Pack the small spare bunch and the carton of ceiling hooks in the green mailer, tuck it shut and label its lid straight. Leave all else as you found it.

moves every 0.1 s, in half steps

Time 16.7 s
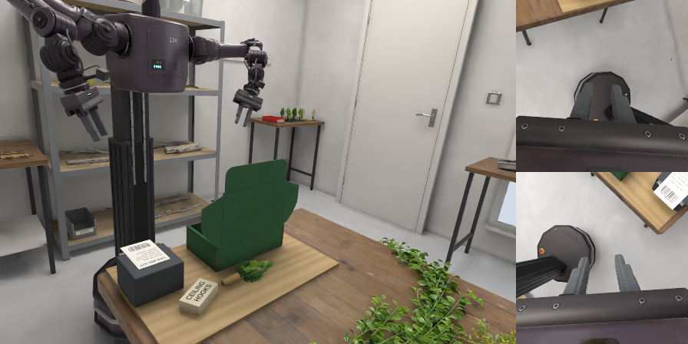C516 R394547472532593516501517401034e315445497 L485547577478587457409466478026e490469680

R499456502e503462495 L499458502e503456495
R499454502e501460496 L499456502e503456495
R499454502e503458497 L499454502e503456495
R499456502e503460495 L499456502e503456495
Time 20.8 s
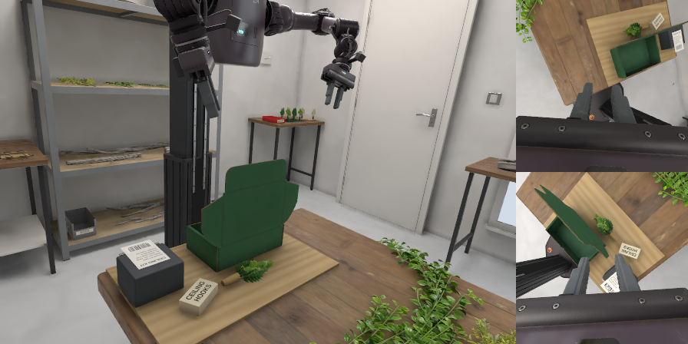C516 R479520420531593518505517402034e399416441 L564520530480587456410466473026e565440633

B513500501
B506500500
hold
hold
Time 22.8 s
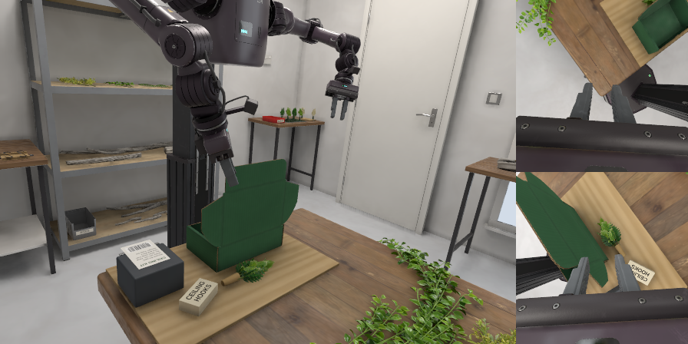C516 R490559423531590530519525405034e410454425 L575533551486590459401485501026e554448645

R537596498504474515500 L525536539509522487500
R530596504500470515500 L528540534509522487500
R519596507493468514500 L531544529510522489500
R503594505489466511500 L528552526510522489500
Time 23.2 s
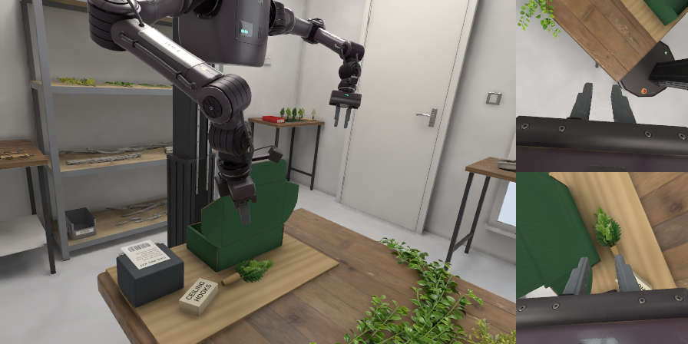C516 R496581424513592536537529412034e428480426 L582542559489594467402494517026e557448642

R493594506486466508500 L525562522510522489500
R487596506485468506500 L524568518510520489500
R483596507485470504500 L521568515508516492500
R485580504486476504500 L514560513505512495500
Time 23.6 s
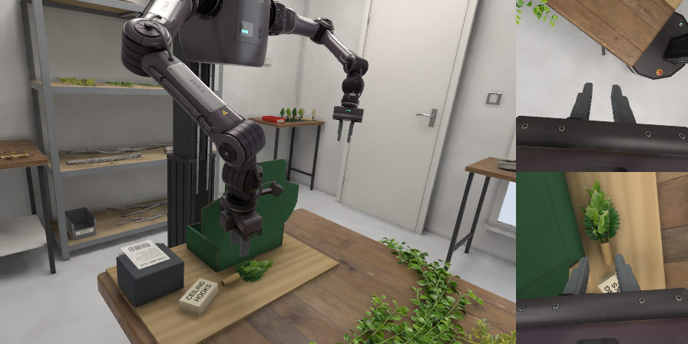C516 R494603425500596528557523421034e441491430 L587557563491597476405499532026e565448635

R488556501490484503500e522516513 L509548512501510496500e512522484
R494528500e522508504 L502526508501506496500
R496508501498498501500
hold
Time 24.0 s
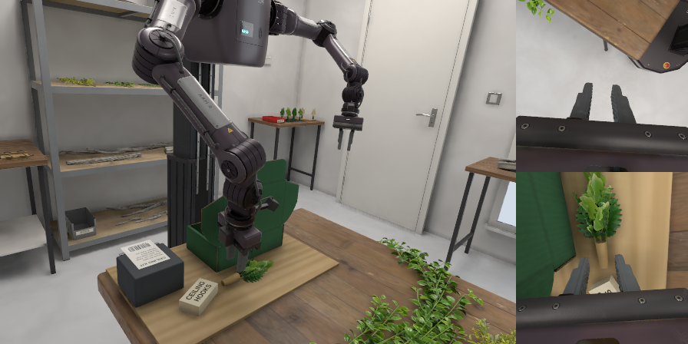C516 R493611425497597524562521425034e445493431 L589564564492597477407501537026e566451633

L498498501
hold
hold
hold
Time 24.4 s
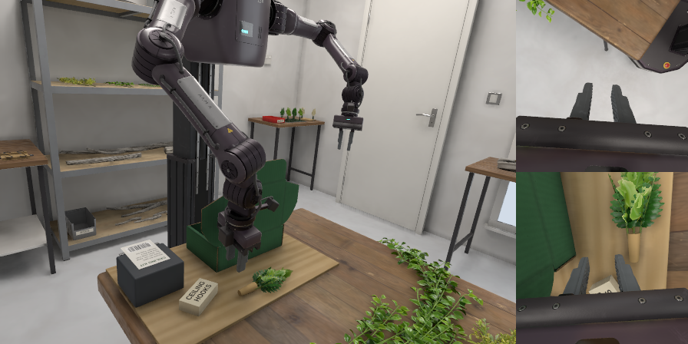C516 R493611425496597523562520425034e445493431 L589564564492597477407501536026e566451633

R498498501 L498498501
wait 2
R510500489500502500505
R521500480
R534498472496502499500
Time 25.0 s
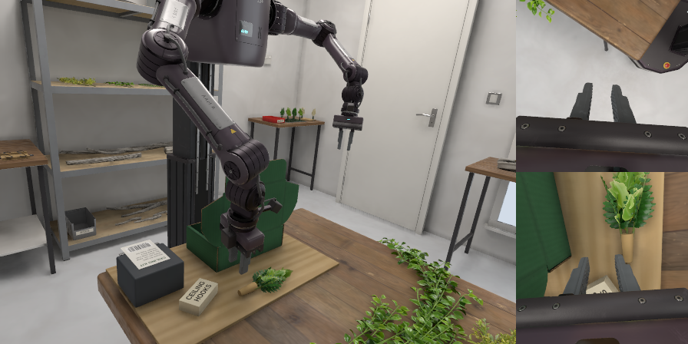C516 R494611423497597523562520424034e448494432 L589564564492597477407501536026e566451633

R539498469491500496500
R530498473489498490500
R514496482489496489500
R502496491 L496498501
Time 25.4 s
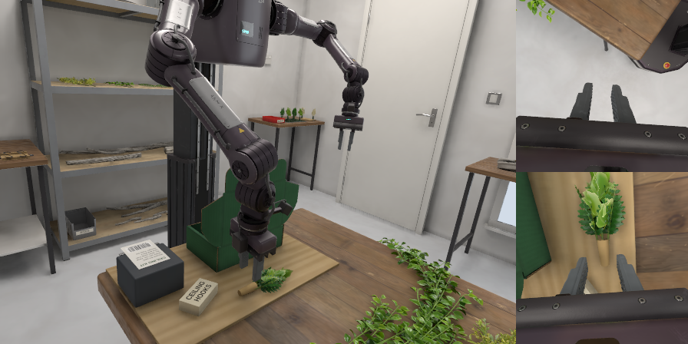C516 R502611417501598517563513423039e450494432 L589564564492597477407501536026e566451633

hold
hold
hold
R500514506497500497500
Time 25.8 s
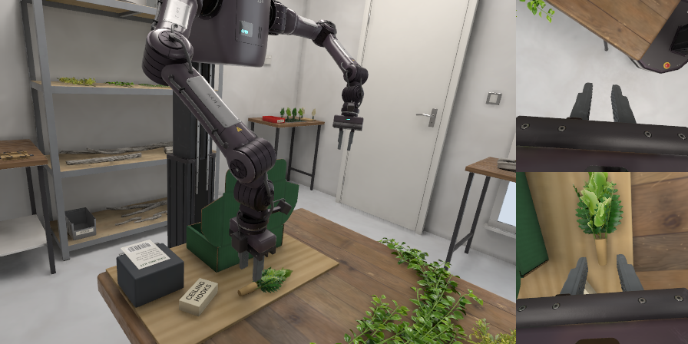C516 R502611416502599516564511424039e450494432 L589564564492597477407501536026e566451633

R499528511493500496500
R497534511491500496500
R498534509493500496500
R498534507495500497500
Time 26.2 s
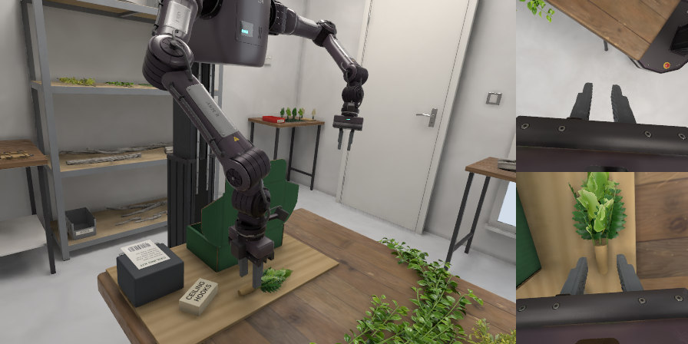C516 R502618418505599510564505423039e450497434 L589564564492597477407501536026e566451633

R499530504
R498526501
R498522501
R498512501
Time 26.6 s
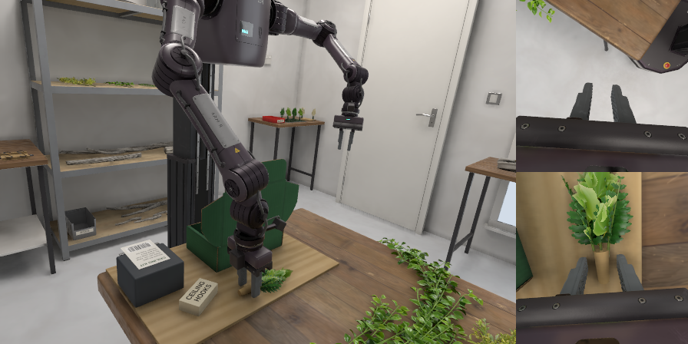C516 R502625418506599510564504423039e454500438 L589564564492597477407501536026e566451633

R498502501
hold
R499498502500500500497
hold
hold
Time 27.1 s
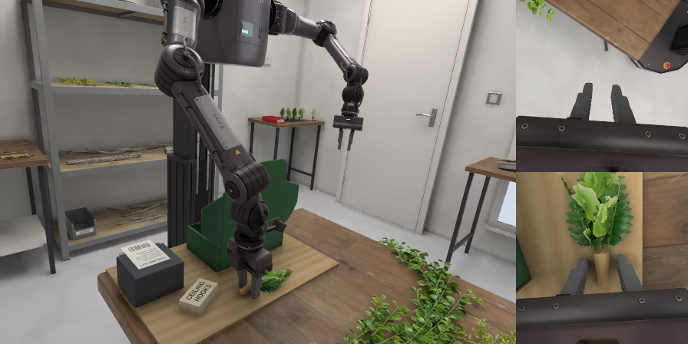C516 R502625418506599509564504423039e454500438 L589564564492597477407501536026e566451633

hold
hold
R496498501500500500497
hold
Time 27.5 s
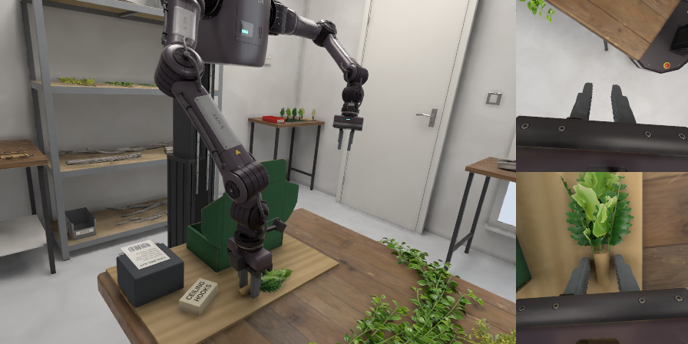C516 R502625418506599509564504423033e454500438 L589564564492597477407501536026e566451633

R498500501500500500497
hold
R498498501499500498497
hold
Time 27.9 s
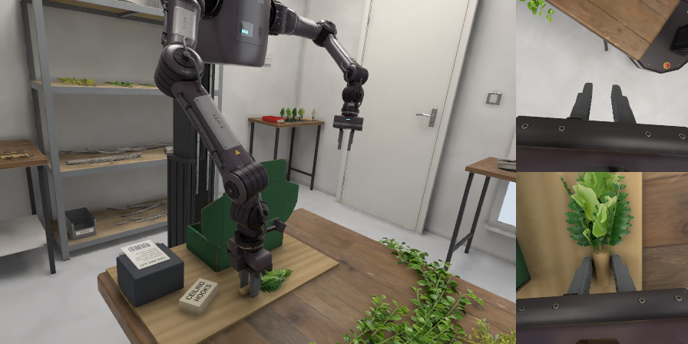C516 R502625418506599509564503423027e454500438 L589564564492597477407501536026e566451633

R496498501500500500497
hold
R501498502500500500497
hold
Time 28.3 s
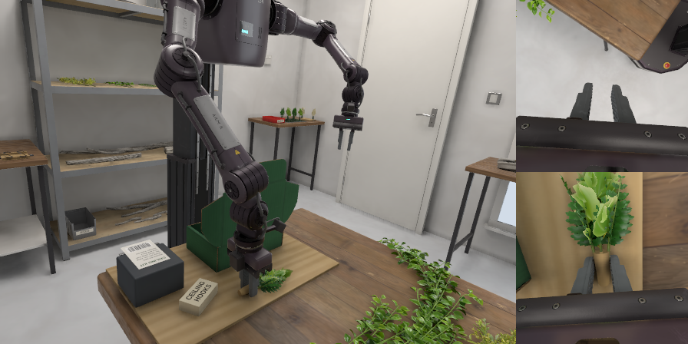C516 R502625418506599509564503423021e454500438 L589564564492597477407501536026e566451633

R498498501500500500497
hold
R498498501500500500497
hold
R498498501500500500497
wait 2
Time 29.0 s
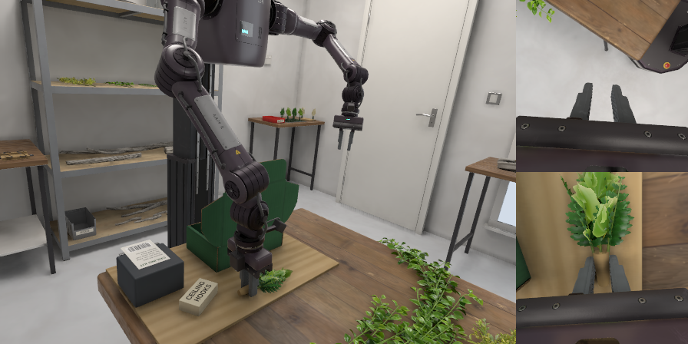C516 R502625418506599509564504423019e455500438 L589564564492597477407501536026e566451633

R494474500
R484450496498502501500
R459438480497506503500
R433436466497508505500
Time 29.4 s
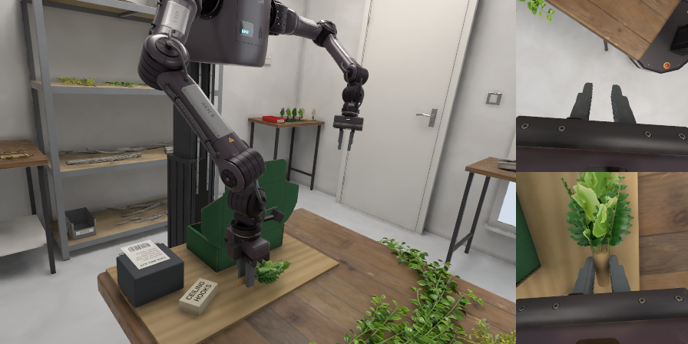C516 R498616416505600508563503422018e445495433 L589564564492597477407501536026e566451633

R418440458497508505500
R410450460495510505500
R405458462495512505500
R401464464495512505500
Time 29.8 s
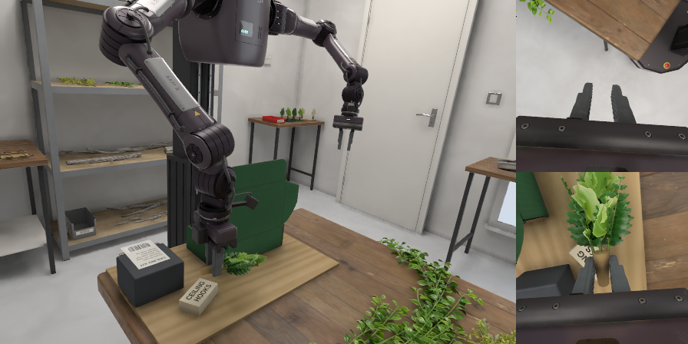C516 R479605407501600504556503417018e428484428 L589564564492597477407501536026e566451633

R399466471495510505500
R395468481497510505500
R393470494497512503500
R394472506497514503500
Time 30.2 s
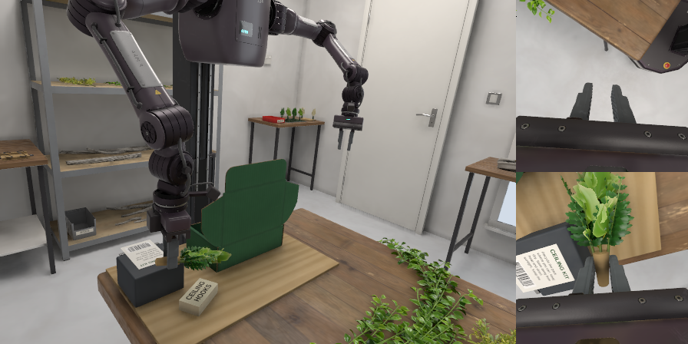C516 R456598402498600501549502413018e416471427 L589564564492597477407501536026e566451633

R397476524499514502500
R405478540500514500500
R420484565500514500500
R444490585499516498500
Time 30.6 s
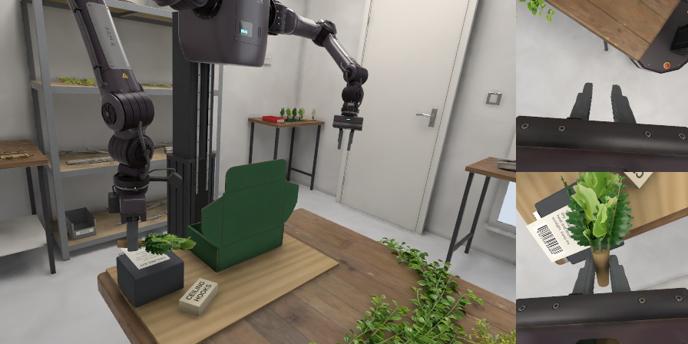C516 R435593410497600500539501408018e408456427 L589564564492597477407501536026e567451632

R482496600501516496500
R517500603503514495500
R543504598503512495500
R558508592503512495500
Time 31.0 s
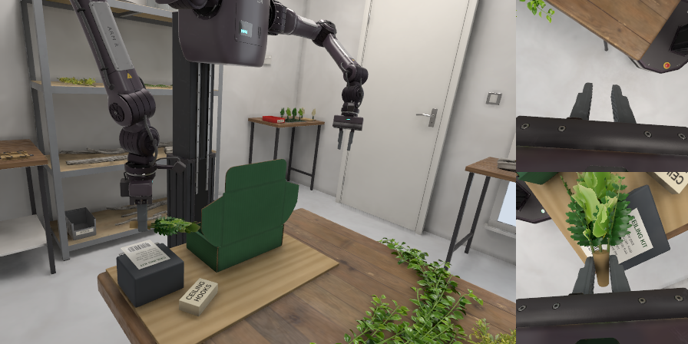C516 R437593432500600502528501404018e407454427 L589564564492597477407501536026e567451632

R569510585503510495500
R574510582503510495500
R577510579503510495500
R580512574502508493500e519564507
